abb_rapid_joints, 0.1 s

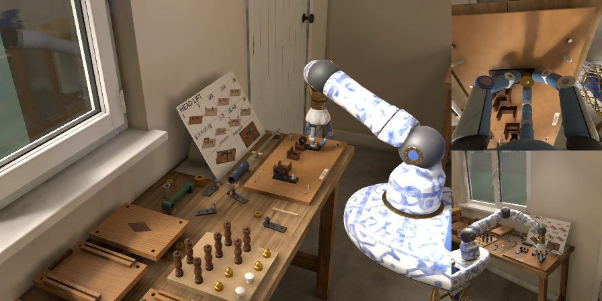R joints 14 65 -55 79 56 64 136, 457 -391 45, 1 0 -100, -84 54 -1, 24, tips 0 -20 146, 17 9 145, -18 11 145. Torso joints 519. Base. Camera -14 1174 893, 43 -77 -47, -88 -46 -5
MoveAbsJ [14.2,65.3,-54.6,79.1,56.1,64.0,135.5], vmax, fine, tool0;
g_MoveTo 24.0;
Set_thumb [0.0,-19.8,145.8];
Set_index [17.2,9.2,145.0];
Set_middle [-17.6,10.9,145.3];
Set_torso [518.6];
Set_base [0.0,0.0,0.0];

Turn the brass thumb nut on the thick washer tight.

MoveAbsJ [15.1,64.2,-52.5,79.0,53.9,63.0,124.0], vmax, fine, tool0;
g_MoveTo 23.0;
Set_thumb [0.0,-19.3,145.5];
Set_index [15.2,9.2,144.0];
Set_middle [-17.0,10.1,145.1];
